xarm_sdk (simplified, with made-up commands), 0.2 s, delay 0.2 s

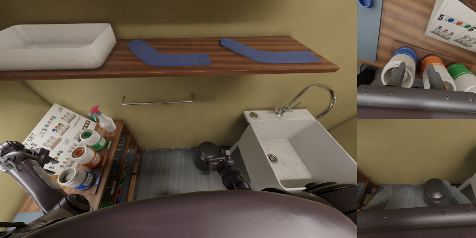R 364 -242 985, 78 0 -62, 0 -100 0, 104. L 383 610 1006, -1 1 -100, 99 14 -1, 45. Base. Head -7 53. Camera 136 -16 1649, 60 -7 -80, -12 -99 0
right.set_servo_cartesian([364.2, -241.8, 984.8, -179.8, -51.6, 0.0])
right.set_gripper_position(802)
left.set_servo_cartesian([383.2, 610.4, 1006.5, -179.6, -0.6, 98.0])
left.set_gripper_position(350)
base.move(0.0, 0.0, 0.0)
head.move(-6.9, 52.6)

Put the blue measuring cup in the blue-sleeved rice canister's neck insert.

right.set_servo_cartesian([360.4, -235.4, 987.3, -180.2, -51.8, 0.3])
left.set_servo_cartesian([380.1, 616.0, 1004.2, -179.9, -0.1, 98.0])
base.move(-81.7, 63.1, 9.0)
head.move(-6.8, 52.6)
